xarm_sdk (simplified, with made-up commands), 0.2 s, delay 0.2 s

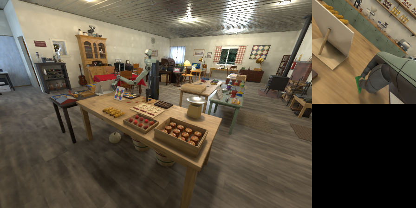R 695 -317 125, 1 0 -100, 100 9 1, 0, tips 20 42 148, 22 69 150, 8 53 80, -14 50 72. Base. Camera 2027 1592 756, -76 -53 -38, -58 81 3
arm.set_servo_cartesian([695.1, -317.0, 125.3, 179.3, 0.3, 95.2])
arm.set_gripper_position(0)
arm.move_thumb(19.5, 41.9, 148.3)
arm.move_index(21.9, 68.7, 150.3)
arm.move_middle(8.2, 53.2, 80.4)
arm.move_ring(-13.7, 50.2, 71.5)
base.move(0.0, 0.0, 0.0)

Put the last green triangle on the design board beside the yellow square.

arm.set_servo_cartesian([687.9, -305.7, 122.9, 179.6, 0.3, 96.7])
arm.set_gripper_position(1)
arm.move_thumb(20.5, 47.2, 147.3)
arm.move_index(22.6, 64.6, 148.6)
arm.move_ring(-13.7, 49.4, 72.1)
base.move(0.3, 0.0, 0.0)
